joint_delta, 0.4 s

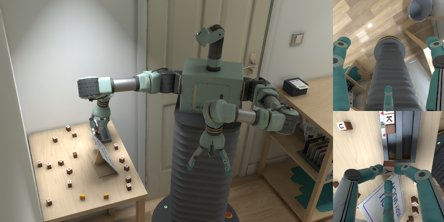R joints 106 51 111 132 96 74 -113, 24 -565 100, 5 -17 -99, 15 98 -16, 27, tips 0 -19 147, 16 11 146, -23 13 147. L joints 103 14 -81 88 -123 128 -30, 487 20 358, 0 0 -100, 50 -87 0, 142, tips 0 82 147, 71 -41 147, -71 -41 147. Torso joints 416. Base. Camera 1648 -18 1361, -82 -10 -56, -14 99 4

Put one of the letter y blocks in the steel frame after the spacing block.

R470602548429526499372485t500505498i495493497m500500500 L497502499499499497499500 T502 B500500500
